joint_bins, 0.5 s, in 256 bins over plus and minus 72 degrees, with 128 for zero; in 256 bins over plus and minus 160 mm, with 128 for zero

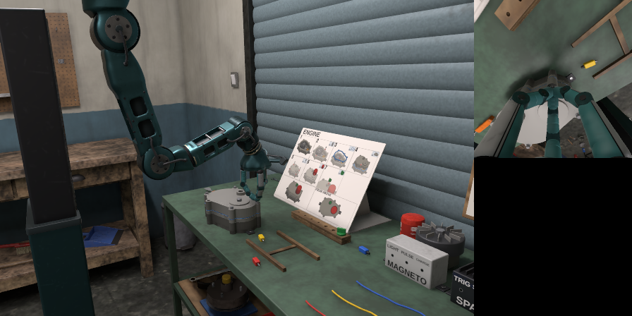R joints 1 6 105 14 -74 160, 469 19 107, -1 0 -100, -94 -34 1, 0, tips 0 -7 152, 6 4 152, -6 4 151. Torso joints 831. Base. Camera -109 -996 520, 44 87 -24, 89 -46 -5

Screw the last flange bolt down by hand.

139 146 103 176 76 26 15 128 131 126 124 126 126 132 126 126 128 128 128 128
